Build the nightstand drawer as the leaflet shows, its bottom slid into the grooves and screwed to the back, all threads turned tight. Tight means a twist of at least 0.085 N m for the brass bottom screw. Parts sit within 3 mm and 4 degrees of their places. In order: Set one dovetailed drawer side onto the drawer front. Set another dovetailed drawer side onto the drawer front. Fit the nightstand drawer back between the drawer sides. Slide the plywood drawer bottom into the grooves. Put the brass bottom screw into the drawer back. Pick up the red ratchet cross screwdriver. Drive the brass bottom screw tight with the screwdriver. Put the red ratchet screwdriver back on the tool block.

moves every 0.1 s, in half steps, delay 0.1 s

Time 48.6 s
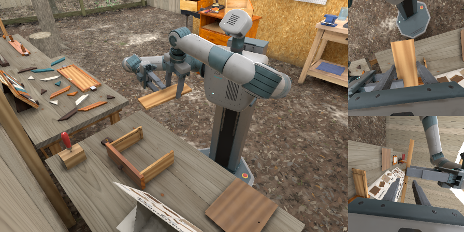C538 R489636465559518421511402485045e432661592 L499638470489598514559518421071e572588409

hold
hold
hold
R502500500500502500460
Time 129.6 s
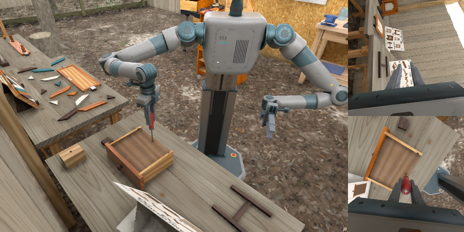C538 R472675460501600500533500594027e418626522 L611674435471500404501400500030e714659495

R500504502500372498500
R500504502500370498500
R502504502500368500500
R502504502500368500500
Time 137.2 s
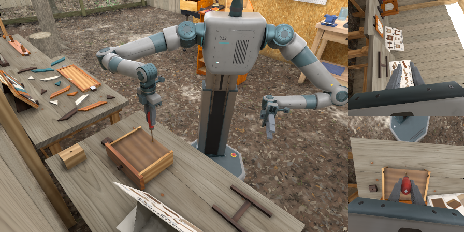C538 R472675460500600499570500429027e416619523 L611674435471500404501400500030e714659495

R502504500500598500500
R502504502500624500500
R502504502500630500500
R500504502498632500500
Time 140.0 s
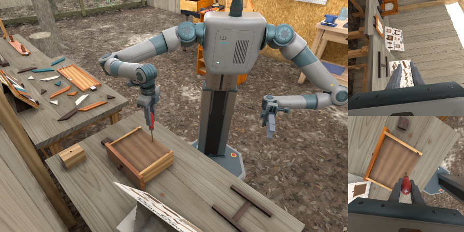C538 R472676460501600500543500590027e418627522 L611674435471500404501400500030e714659495

R502504502500416498500
R502504502500382500500
R502504502500372500500
R502504502500368500500
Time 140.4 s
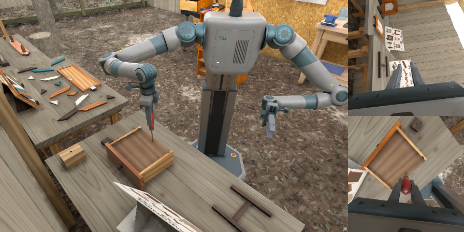C538 R472676460501600500508499600027e417626522 L611674435471500404501400500030e714659495

R500504502500368498500
R500504502500368498500
R500504502500368498500
R502504502500368500500
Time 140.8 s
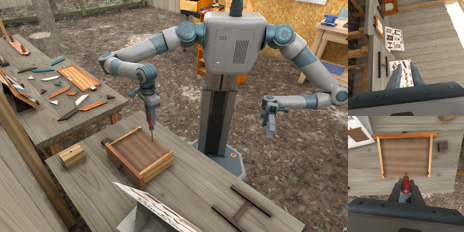C538 R472676459500600501430500571027e417625522 L611674435471500404501400500030e714659495

R502504502500368500500
R502504502500368500500
R500504502500368500500
R500504504500370500500
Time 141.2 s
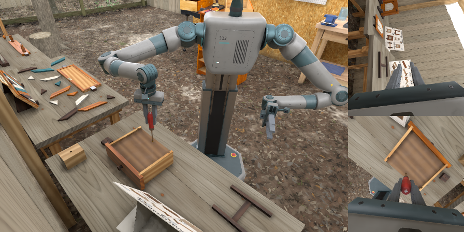C538 R472676459500600501401499512027e417624521 L611674435471500404501400500030e714659495

R500504504500370500500e498488500
R500504502500368500500
R500504502500368500500
R500504502500368500500
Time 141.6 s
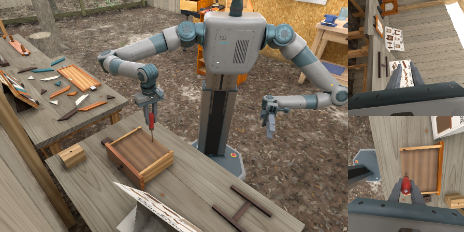C538 R472676460499600500426499433027e416622522 L611674435471500404501400500030e714659495

R500504502500368500500
R500504502500368500500
R500504502500368500500
R500504502500368500500
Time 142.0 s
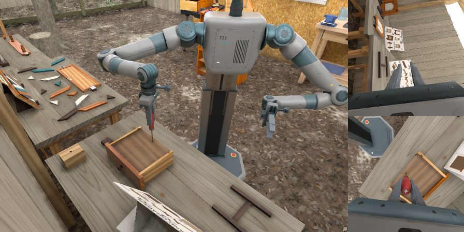C538 R472676460499600500484500401027e416621522 L611674435471500404501400500030e714659495

R500504502500368500500
R500504502500368500500
R502504502500382500500
R502504502500454500500
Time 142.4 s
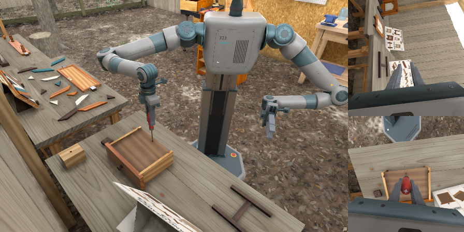C538 R472676460500600499557500418027e416620522 L611674435471500404501400500030e714659495

R502504502500536500500
R502504502500600500500
R502504502500624500500
R500504502498632500500
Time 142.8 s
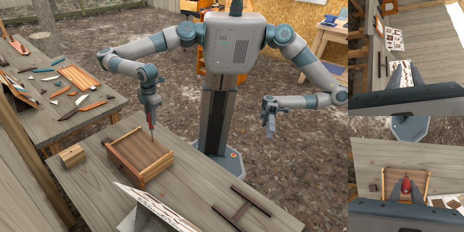C538 R472676460499600500550500413027e416620522 L611674435471500404501400500030e714659495

R500504502498634500500
R500504502498634500500
R500504502500634500500e502506496
R500504502500634500500
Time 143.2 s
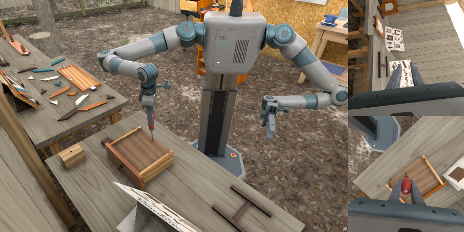C538 R472676460499600500485499401027e416622522 L611674435471500404501400500030e714659495

R500504502500634500500
R500504502500634500500
R500504502500634500500
R500504502500634500500
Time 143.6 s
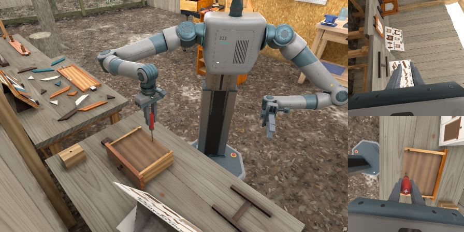C538 R472676459499600501414500448027e417623521 L611674435471500404501400500030e714659495

R500504502500634500500
R500504502500634500500
R500504502500626500500
R502504502500590500500
